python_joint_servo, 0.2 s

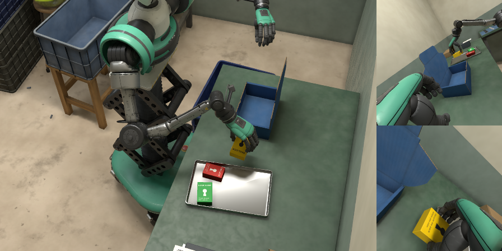R joints 24 39 -18 118 28 -87 30, 496 -235 964, -1 -1 -100, 100 -1 -1, 53, tips 16 12 124, 21 80 126, 4 80 126, -12 81 122, -28 76 109. L joints -22 69 23 114 125 -57 -56, 395 271 1016, 10 -43 -90, -50 76 -42, 45, tips 15 -17 124, 21 -77 125, 4 -77 125, -12 -77 121, -28 -79 109. Torso joints 311. Base. Camera 776 -1335 2409, -27 58 -77, 92 39 -3
right.servo_j([0.411, 0.680, -0.309, 2.054, 0.495, -1.524, 0.529])
right.gripper.move(0.053)
right.move_thumb(0.016, 0.012, 0.124)
right.move_index(0.021, 0.080, 0.126)
right.move_middle(0.004, 0.080, 0.126)
right.move_ring(-0.012, 0.081, 0.122)
right.move_little(-0.028, 0.076, 0.109)
left.servo_j([-0.390, 1.205, 0.393, 1.990, 2.174, -0.991, -0.985])
left.gripper.move(0.045)
left.move_thumb(0.015, -0.017, 0.124)
left.move_index(0.021, -0.077, 0.125)
left.move_middle(0.004, -0.077, 0.125)
left.move_ring(-0.012, -0.077, 0.121)
left.move_little(-0.028, -0.079, 0.109)
torso.move(0.311)
base.move(0.000, 0.000, 0.000)

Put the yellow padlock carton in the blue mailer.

right.servo_j([0.472, 0.672, -0.387, 2.030, 0.741, -1.418, 0.168])
right.gripper.move(0.038)
right.move_thumb(0.015, 0.025, 0.123)
right.move_index(0.021, 0.072, 0.125)
right.move_middle(0.004, 0.075, 0.125)
right.move_ring(-0.012, 0.080, 0.122)
left.servo_j([-0.391, 1.204, 0.394, 1.990, 2.174, -0.992, -0.986])
left.move_index(0.021, -0.076, 0.125)
left.move_ring(-0.012, -0.078, 0.121)
